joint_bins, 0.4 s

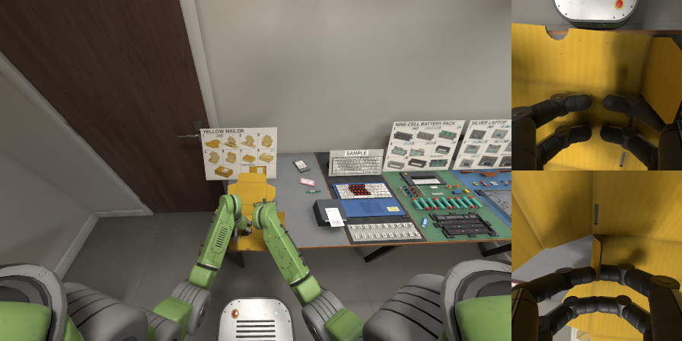R joints -29 -14 27 88 134 83 94, 533 -53 58, 61 -7 -79, -1 100 -10, 0, tips 17 -7 130, 18 6 132, -18 5 129, -18 -5 130. L joints -17 -3 15 89 142 124 65, 432 70 0, 0 -8 -100, -1 100 -8, 10, tips 19 13 131, 18 -13 130, -18 -13 130, -18 12 130. Torso joints 786. Base. Camera 109 -1 811, 66 -1 -75, -1 -100 0

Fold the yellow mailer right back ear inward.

121 113 121 139 130 107 142 0 128 128 128 128 128 127 128 128 128 128 128 128 128 128 128 127 128 128 128 26 128 128 128 128 128 128 128 128 128 128 130 128 128 128 128 128
